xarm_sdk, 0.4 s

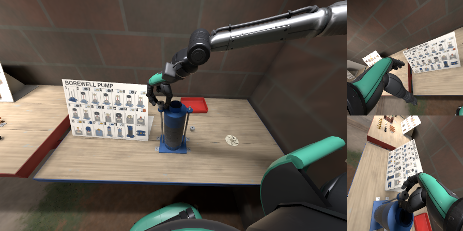R 446 -103 1033, -3 1 -100, 76 65 -1, 31, tips 15 24 124, 24 69 125, 6 69 125, -10 42 62, -22 39 58. L 425 247 1210, 0 0 -100, -100 0 0, 96, tips 15 12 123, 21 -106 124, 4 -106 125, -13 -107 122, -28 -104 102. Base. Head -20 40. Camera 128 -29 1308, 64 -26 -72, -34 -94 4
right.set_servo_cartesian([445.8, -103.1, 1033.4, -179.2, -1.6, 130.8])
right.set_gripper_position(272)
right.move_thumb(15.1, 23.5, 123.8)
right.move_index(23.7, 69.1, 125.2)
right.move_middle(5.7, 69.5, 125.1)
right.move_ring(-10.3, 42.0, 62.4)
right.move_little(-21.6, 39.2, 57.5)
left.set_servo_cartesian([425.4, 247.0, 1210.2, -179.8, 0.1, -89.9])
left.set_gripper_position(850)
left.move_thumb(15.1, 12.0, 123.1)
left.move_index(21.1, -105.7, 124.2)
left.move_middle(4.0, -106.2, 125.3)
left.move_ring(-12.5, -106.9, 121.5)
left.move_little(-28.1, -104.4, 102.2)
base.move(0.0, 0.0, 0.0)
head.move(-20.0, 40.1)

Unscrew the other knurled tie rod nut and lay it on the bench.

right.set_servo_cartesian([447.6, -104.8, 1033.3, -179.0, -0.7, 88.8])
right.set_gripper_position(269)
right.move_thumb(15.6, 24.4, 123.6)
right.move_middle(5.7, 69.6, 125.0)
right.move_ring(-10.3, 41.0, 64.8)
right.move_little(-21.2, 39.5, 58.7)
left.set_servo_cartesian([425.6, 246.9, 1210.1, -179.8, 0.1, -89.9])
base.move(0.1, 0.0, 0.0)
